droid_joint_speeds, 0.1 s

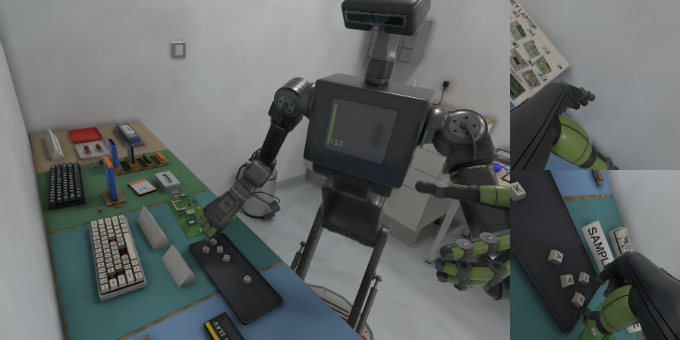R joints -15 22 -13 136 -16 -88 16, 335 -283 38, -1 -39 -92, 100 -6 2, 18, tips 15 24 125, 15 69 125, 7 44 75, -10 40 66, -22 39 60. L joints 39 30 7 118 -120 79 -94, 523 201 433, 33 -93 -17, -92 -35 14, 96, tips 15 12 123, 21 -106 124, 4 -106 125, -13 -107 122, -28 -104 102. Torso joints 449. Base. Camera 895 165 633, -77 -45 -46, -54 84 8

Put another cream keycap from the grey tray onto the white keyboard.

[0.00, 0.00, 0.00, 0.00, 0.00, 0.00, 0.00, 0.81, 0.000, 0.000, 0.000, 0.000, 0.000, 0.000, 0.000, 0.000, 0.000, 0.000, 0.000, 0.000, 0.000, 0.000, 0.000, 0.00, 0.00, 0.00, 0.00, 0.00, 0.00, 0.00, 0.00, 0.000, 0.000, 0.000, 0.000, 0.000, 0.000, 0.000, 0.000, 0.000, 0.000, 0.000, 0.000, 0.000, 0.000, 0.000, 0.000, 0.000, 0.000, 0.00]
